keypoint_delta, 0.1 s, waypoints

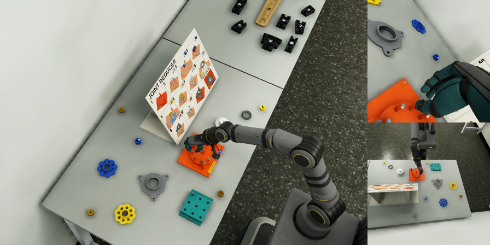R 107 1509 756, 0 100 0, -96 0 28, 14, tips 13 26 105, 18 52 105, 3 53 106. Base. Camera 1598, 4 86 51, 100 -4 0

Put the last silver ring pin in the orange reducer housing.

R501489401506499506495499494i500500500m500500500 B500500500
